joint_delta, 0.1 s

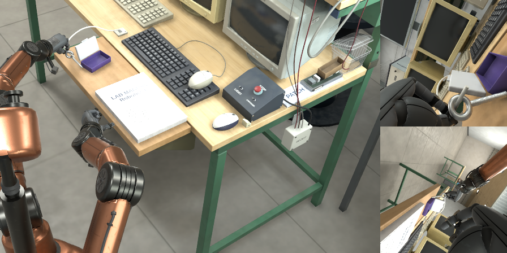R joints -43 47 21 101 35 -30 -125, 397 343 107, 88 24 -42, -24 97 5, 35, tips 13 6 105, 13 72 105, 5 37 62, -8 34 55. L joints 76 48 46 47 11 21 -73, 487 770 60, 45 34 -83, -82 -22 -53, 0, tips 12 -34 105, 14 -42 105, 5 -38 53, -8 -36 47. Torso joints 10. Camera -230 -808 1399, 46 54 -71, 80 -59 8

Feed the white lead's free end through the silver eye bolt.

R500500500500501500499500t500500500i500500500m499500500r500500499 L498527519453492545464500t502484494i503516493m500500500r500501501
